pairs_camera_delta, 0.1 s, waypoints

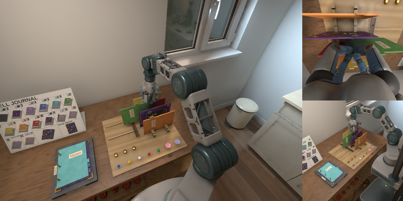R -12 7 869, -3 77 64, -93 -26 27, 5, tips 0 -12 155, 12 0 156, 0 12 156, -12 0 156. Base. Camera 796, 0 -73 -69

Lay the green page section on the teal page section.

position x=-78 y=+20 z=-28 rotation rx=+0.3 ry=-0.1 rz=+0.2 grip=-5 thumb thumb_x=+0 thumb_y=+21 thumb_z=-14 index index_x=-33 index_y=+0 index_z=-25 middle middle_x=+0 middle_y=-33 middle_z=-25 ring ring_x=+32 ring_y=+0 ring_z=-24 | base forward=+0 left=+0 turn_left=+0.0
